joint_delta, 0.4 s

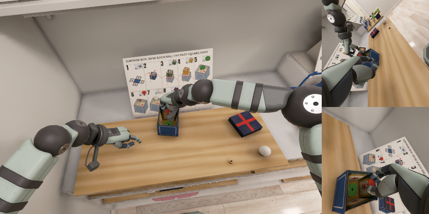R joints 117 1 65 76 46 -4 -40, 576 80 149, 1 0 -100, 84 54 1, 17, tips 13 24 104, 20 55 105, 5 54 106, -8 34 53. L joints 138 70 53 114 54 -29 -101, 431 257 164, 0 0 -100, -42 91 0, 0, tips 28 -66 79, 24 -92 102, 4 -33 53, -8 -32 49. Torso joints 687. Base. Camera 165 133 715, 61 -4 -79, -12 -99 -5

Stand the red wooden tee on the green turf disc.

R494502497516498517511497t500502500i500499500m500498499r500500501 L500500500499500500499500t501499500m500500500r500500501 B500500500
